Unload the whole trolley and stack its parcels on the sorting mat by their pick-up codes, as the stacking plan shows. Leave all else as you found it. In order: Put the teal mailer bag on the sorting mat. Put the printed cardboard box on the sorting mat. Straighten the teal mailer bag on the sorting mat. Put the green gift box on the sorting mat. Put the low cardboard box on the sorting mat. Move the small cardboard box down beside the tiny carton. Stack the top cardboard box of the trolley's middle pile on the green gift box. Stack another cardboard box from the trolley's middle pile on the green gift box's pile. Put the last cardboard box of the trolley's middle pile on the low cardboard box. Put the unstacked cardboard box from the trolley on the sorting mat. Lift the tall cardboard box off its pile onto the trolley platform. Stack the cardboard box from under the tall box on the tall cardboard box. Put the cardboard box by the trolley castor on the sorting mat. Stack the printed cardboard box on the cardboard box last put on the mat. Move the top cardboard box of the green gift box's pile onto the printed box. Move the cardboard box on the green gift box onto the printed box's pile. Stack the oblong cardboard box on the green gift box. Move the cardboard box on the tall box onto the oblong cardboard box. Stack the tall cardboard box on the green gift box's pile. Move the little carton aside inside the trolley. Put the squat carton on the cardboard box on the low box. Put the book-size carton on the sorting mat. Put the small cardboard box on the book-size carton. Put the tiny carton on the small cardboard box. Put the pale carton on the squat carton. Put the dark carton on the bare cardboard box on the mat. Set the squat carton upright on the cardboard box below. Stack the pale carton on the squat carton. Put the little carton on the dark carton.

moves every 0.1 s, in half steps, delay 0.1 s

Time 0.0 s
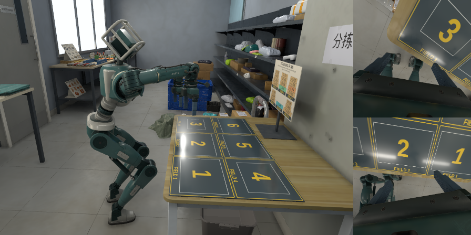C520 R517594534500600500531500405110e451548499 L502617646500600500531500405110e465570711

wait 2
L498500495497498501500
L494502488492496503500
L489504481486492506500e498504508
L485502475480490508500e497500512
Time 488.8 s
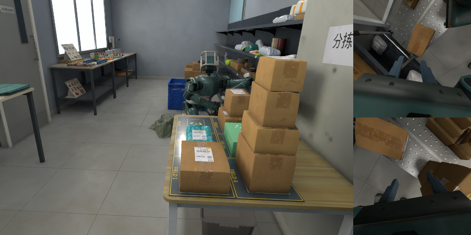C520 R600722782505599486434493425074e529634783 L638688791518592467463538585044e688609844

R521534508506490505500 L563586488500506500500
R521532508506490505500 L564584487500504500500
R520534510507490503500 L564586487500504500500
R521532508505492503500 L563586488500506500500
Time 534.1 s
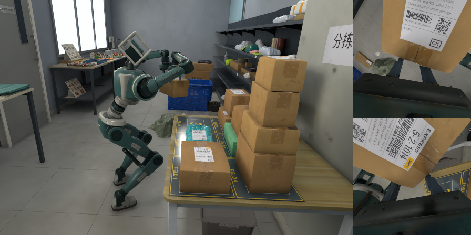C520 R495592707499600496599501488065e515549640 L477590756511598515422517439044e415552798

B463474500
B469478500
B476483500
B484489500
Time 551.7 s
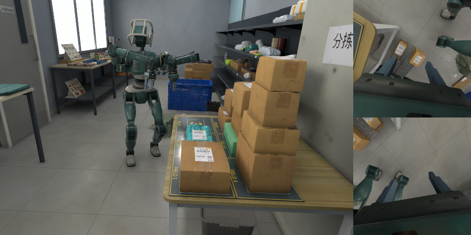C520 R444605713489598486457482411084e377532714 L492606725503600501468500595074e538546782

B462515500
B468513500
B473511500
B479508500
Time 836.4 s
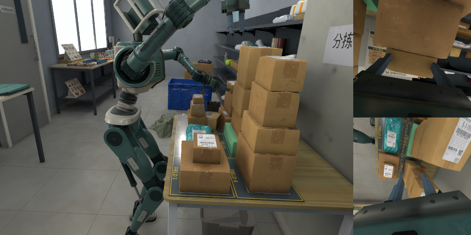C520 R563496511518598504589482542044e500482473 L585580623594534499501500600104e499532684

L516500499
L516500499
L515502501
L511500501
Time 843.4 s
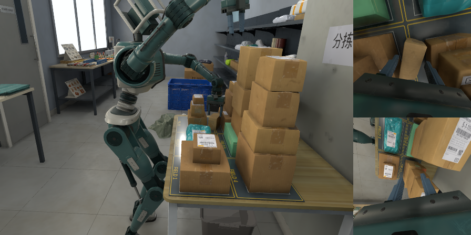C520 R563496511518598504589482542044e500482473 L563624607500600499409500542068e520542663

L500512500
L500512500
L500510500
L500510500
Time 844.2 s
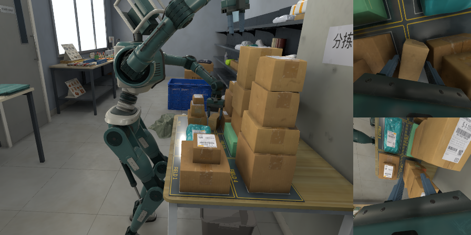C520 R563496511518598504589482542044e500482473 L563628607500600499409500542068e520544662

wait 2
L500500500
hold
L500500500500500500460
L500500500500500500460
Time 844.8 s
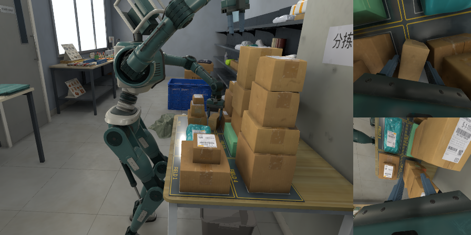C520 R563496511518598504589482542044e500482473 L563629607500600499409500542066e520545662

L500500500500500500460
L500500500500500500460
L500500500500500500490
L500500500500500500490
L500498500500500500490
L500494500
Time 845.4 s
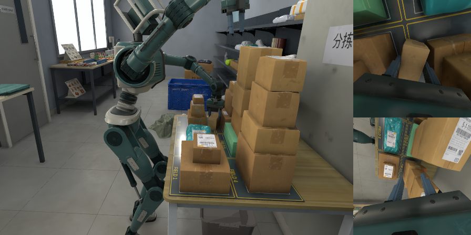C520 R563496511518598504589482542044e500482473 L563629607500600499409500542055e520545662

L502488501
L500486500
L498486499
L498484499e502486501
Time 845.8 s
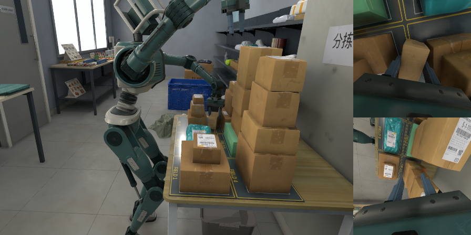C520 R563496511518598504589482542044e500482473 L563627607500600499409500543055e520544662

L498476499
L500462500
L499452502
L500448500
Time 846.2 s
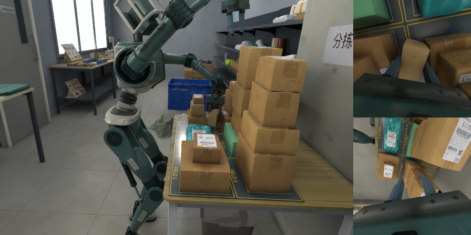C520 R563496511518598504589482542044e500482473 L563619607500600499409500542055e519540664

L501444498
L502432501
L500422500e497464507
L500420500e496460505
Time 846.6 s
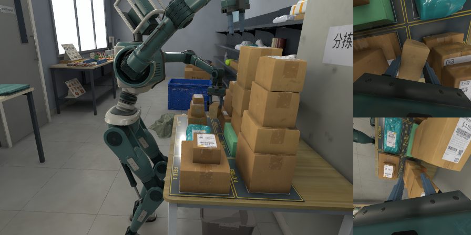C520 R563496511518598504589482542044e500482473 L563607608500600500409500543055e518536665

L501420498e496462503
L500422500
L500420500
L500420500
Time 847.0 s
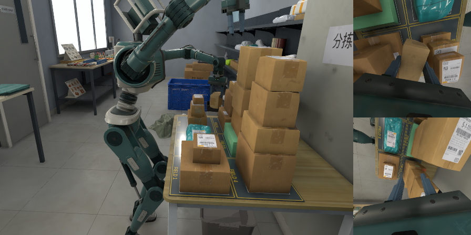C520 R563496511518598504589482542044e500481473 L563589607500600500410500543055e517528667

L501420498
L503418499
L500420500e496462494
L500420500e498460490
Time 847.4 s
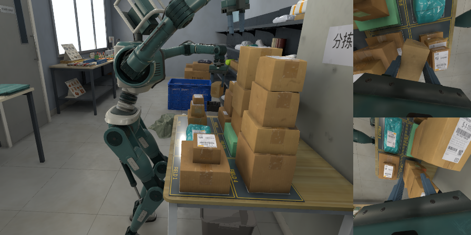C520 R563496511518598504589482542044e500482473 L563570607500600500410500543055e516519666

L500438500
L500470500
hold
hold
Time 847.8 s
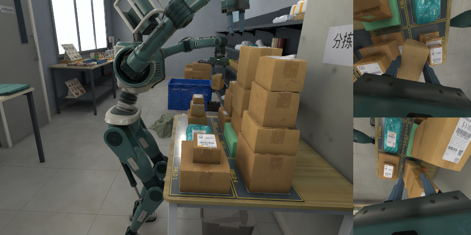C520 R563496511518598504589482542044e500482473 L563562607500600500410500543055e516516665

hold
L501486498
L501468498
L502452501503502499500
L501446503504504500500
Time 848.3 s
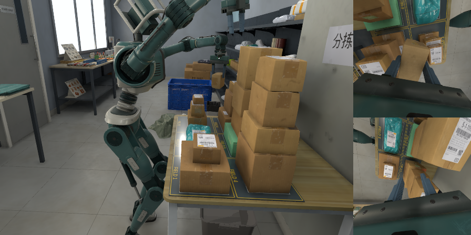C520 R563496511518598504589482542044e500482473 L563557607500600500410500543055e516513664

L504448506510510498500
L505462509515516496500
L508480511520522496500
L509494513522526495500e504480482
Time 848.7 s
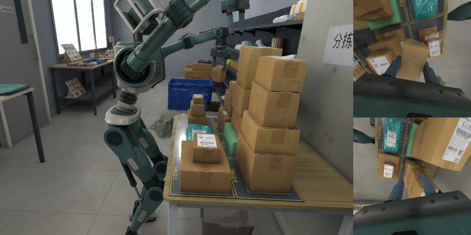C520 R563496511518598504589482542044e500482473 L564548609502600507413498549055e516510662

L511502514525526494500e497468483
L511502514525526494500e497470483
L512502512525528494500e501480485
L514502513525528494500
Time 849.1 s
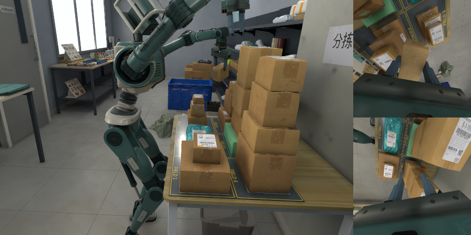C520 R563496511518598504589482542044e500482473 L566548612510596526426490566055e517504657

L514502513525528494500e497480488
L512502512525528494500e494476488
L512500512525528494500e495482491
L513500511525526494500
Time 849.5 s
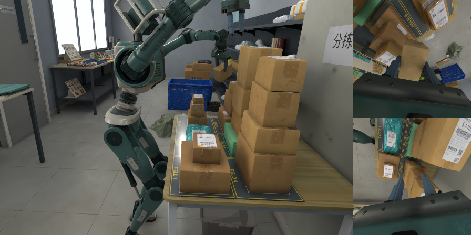C520 R563496511518598504589482542044e500482473 L569549615519590539439480577055e516500655

L512500512525526494500
L512500512525528494500
L513500511524528496500
L513500511524526496500
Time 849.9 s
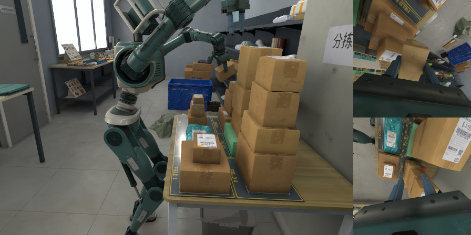C520 R563496511518598504589482542044e500482473 L572549617534579551457466583055e516499654

L514500509525526494500
L514500509523528493500
L514500509525528494500
L513500511525528494500
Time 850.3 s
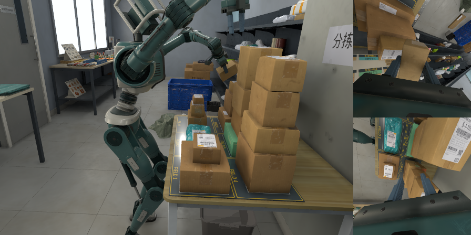C520 R563496511518598504589482542044e500482473 L575549619546569555470453583055e516498655

L514500507525528494500
L514500509525526494500
L512500508525526494500
L513498506525528494500
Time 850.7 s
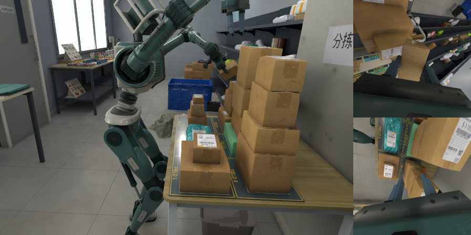C520 R563496511518598504589482542044e500482473 L578549621560556556485439578055e514498656

L513498506525528494500
L513500506525528494500
L513500506525526494500
L513500506525526494500e493516523
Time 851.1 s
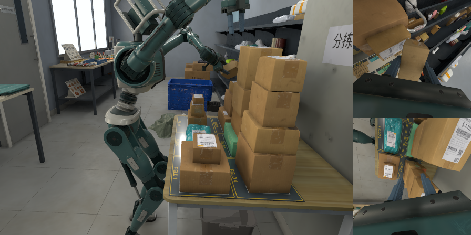C520 R563496511518598504589482542044e500482473 L581549623576541550499424564055e512498659

L513500504522528495500e492532536
L511502505522528495500e491544542
L511502505525528494500e487540540
L511500505526528492500e483534536
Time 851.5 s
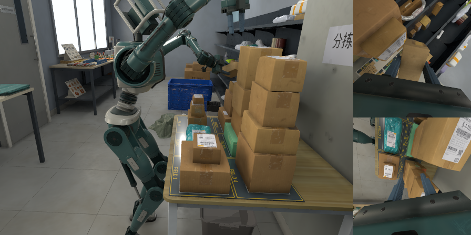C520 R563496511518598504589482542044e500482473 L583550624585532541507415551055e511504665

L512500503525526494500e480534537
L512502503525526494500
L512502503525528494500
L510502503525528494500e470518534
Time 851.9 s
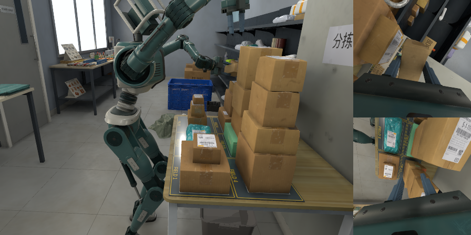C520 R563496511518598504589482542044e500482473 L586550625595520526512405529055e505511674

L509502504525526494500e469530536
L509504504522526495500
L507510503520524494500
L506516501518518495500
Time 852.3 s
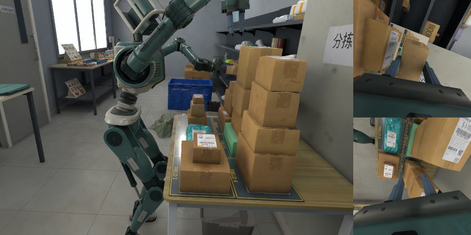C520 R563496512518598504589482542044e500482473 L588551625598514511512401512055e500515680

L504524500512512497500
L502524501507508499500e497520507
L499520502e496522509
L500512500e500520504
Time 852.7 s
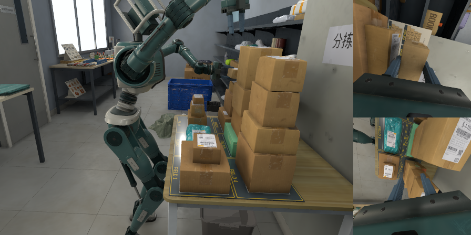C520 R563496511518598504589482542044e500482473 L589555625599511502511401500055e498519682

Le502510501
L500500500
hold
hold
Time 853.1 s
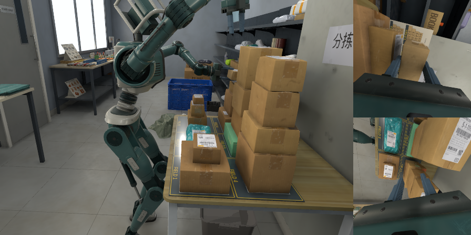C520 R563496511518598504589482542044e500482473 L589557625599511501511401500055e498521683

L500506500
L498510499
L497512501
L497510501
L500510500
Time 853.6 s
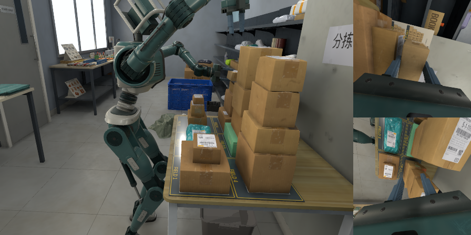C520 R563496511518598504589482542044e500482473 L589559625599511501511401500055e498522683

L500512500
L500512500
L500510500
hold
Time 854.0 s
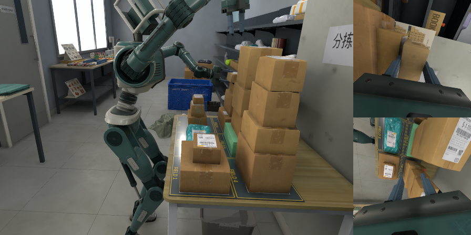C520 R563496511518598504589482542044e500482473 L589562625599511501511401500055e499523682

hold
hold
L498504499499502502527
L498506499
hold
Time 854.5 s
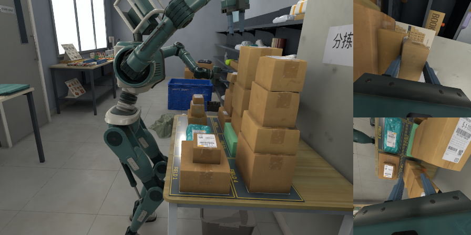C520 R563496511518598504589482542044e500482473 L589562625599510501510400500055e499524683

L501504498499500502500
L501504498
hold
hold
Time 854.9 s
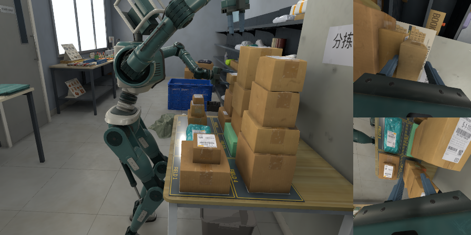C520 R563496511518598504589482542044e500482473 L589563625599510501510401500078e500524682

hold
hold
L496500500
L489498499
L487498500
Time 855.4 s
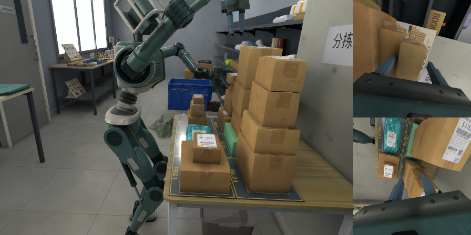C520 R563496511518598504589482542044e500482473 L589562625599511501511401500082e499524683

L486498502
L473496500
L458496500
L452494499e468520520
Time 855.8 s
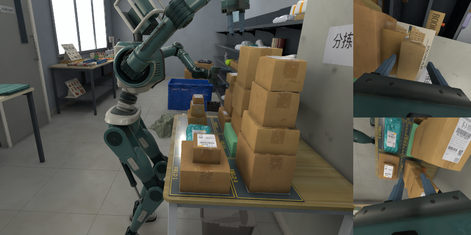C520 R563496511518598504589482542044e500482473 L583562625599511501511401500082e495525685

L453494500498498499500e471518519
L471500500486496502500
L494502499474494503500
L503504499467492504500
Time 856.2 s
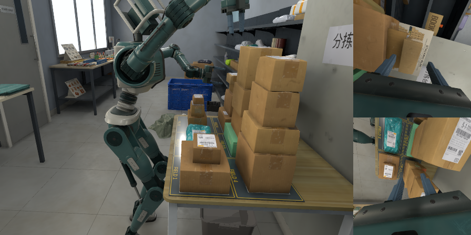C520 R563496512518598504589482542044e500482473 L575561625599511502511401508082e492527687

L503504499465492503500
L500504500467492504500
L500502500467492504500
L501502498465492503500
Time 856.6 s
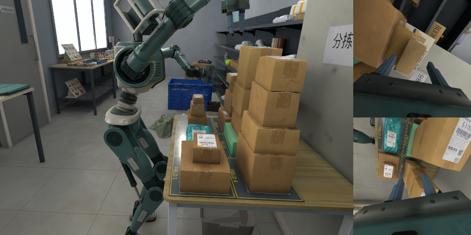C520 R563496511518598504589482542044e500482473 L576562625599515504513405530082e492528687

L501504498465492503500
L501504498467492504500
L501504498467492504500
L501502498468492502500
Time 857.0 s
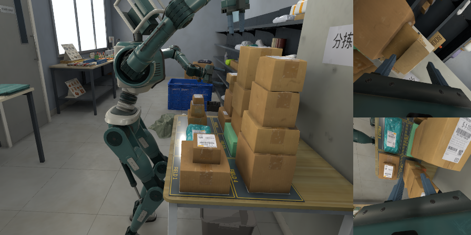C520 R563496511518598504589482542044e500482473 L576563625598520506513419557082e493529687

L501502498468494502500
L501504498467494504500
L500504500467492504500
L501504498467492504500e500498500
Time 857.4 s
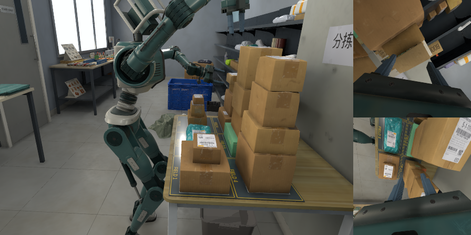C520 R563496511518598504589482542044e500482473 L576563624597524506511436576082e493531687

L501502498467492504500
L501502498467492504500
L501502498465492503500
L501504498465492503500
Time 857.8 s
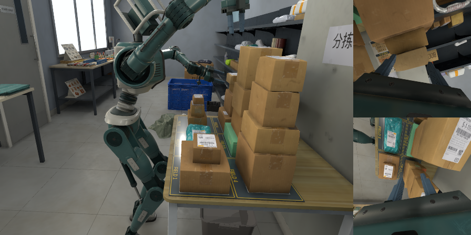C520 R563496511518598504589482542044e500482473 L576564624596528505508455589082e492530687

L501504498467492504500
L501504498467492504500
L502502496468492502500
L499502497468492502500
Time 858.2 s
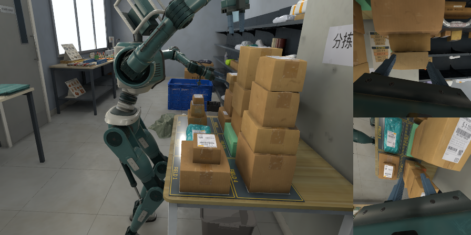C520 R563496511518598504589482542044e500482473 L576565623595532503503483598082e492532688

L501502498470494503500
L510504498481496502500
L518504500
L522504500e511494496
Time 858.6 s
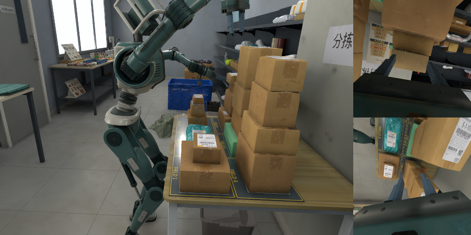C520 R563496511518598504589482542044e500482473 L578565623594534501499500600082e492533687

L521504499e511494496
L518502500e512492494
L515500501e509496495
L515500501
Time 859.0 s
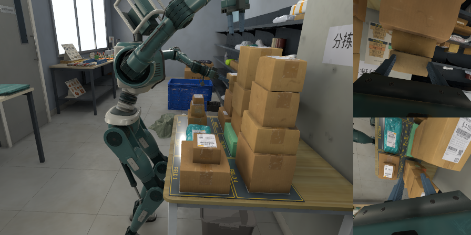C520 R563496511518598504589482542044e500482473 L582566623594534501499500600082e494531686

L513502500
L515500501
L515500501
L513500500
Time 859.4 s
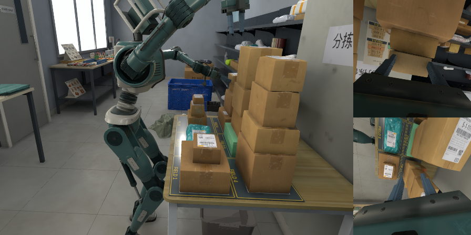C520 R563496511518598504589482542044e500481472 L585566623594534501499500600082e496531685

L513500500
L513500500
L515500501
L515500501
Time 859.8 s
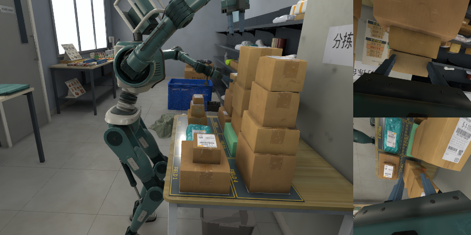C520 R563496511518598504589482542044e500481472 L588566623594534501499500600082e498531684

L513500500
hold
hold
L500500500
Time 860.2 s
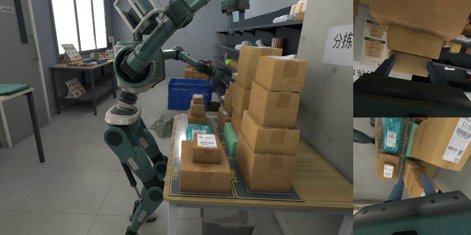C520 R563496511518598504589482542044e500481472 L590566623594534501499500600082e498531684

hold
L498500499500500500528
L488498501
L475494501
L462490500
L454488498
